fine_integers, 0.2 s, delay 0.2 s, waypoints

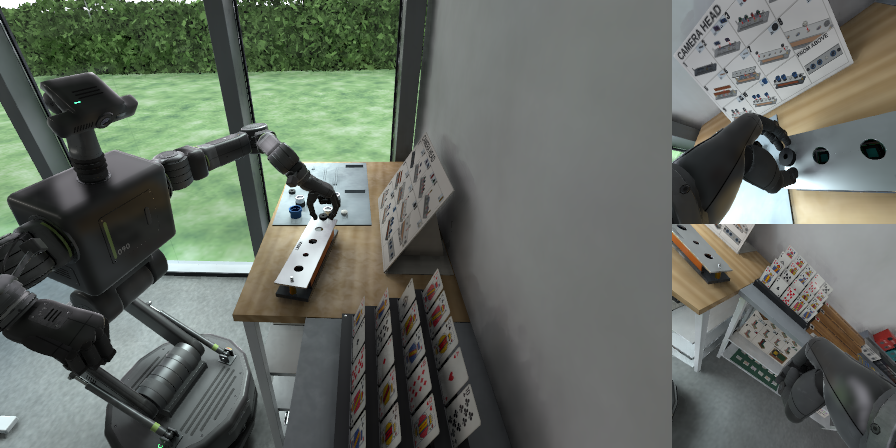R 343 -307 167, 0 0 -100, 94 33 0, 0, tips 21 44 80, 17 48 125, 6 43 74, -10 40 66, -22 39 59. L 477 357 72, 0 -1 -100, -89 -45 0, 34, tips 15 -22 124, 24 -71 125, 7 -71 125, -10 -40 66, -21 -39 59. Base. Camera 837 -506 654, -29 78 -55, 94 33 -3
34297,-30684,16665,-18183,-25570,13,0,2117,4402,8027,1717,4792,12454,611,4319,7435,-1014,4000,6587,-2208,3900,5935,47654,35707,7218,26761,-16399,76,3433,1501,-2192,12434,2402,-7127,12510,651,-7122,12521,-985,-4024,6577,-2106,-3939,5932,0,0,0

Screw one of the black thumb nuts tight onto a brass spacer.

34397,-30747,16633,-18178,-25561,8,0,2196,4486,8079,1700,4787,12487,602,4298,7450,-1003,3995,6632,-2221,3858,5938,47639,35662,7249,30531,-7372,9,3445,1482,-2187,12434,2403,-7128,12507,650,-7128,12518,-989,-4031,6500,-2075,-3863,5989,-13,2,-1
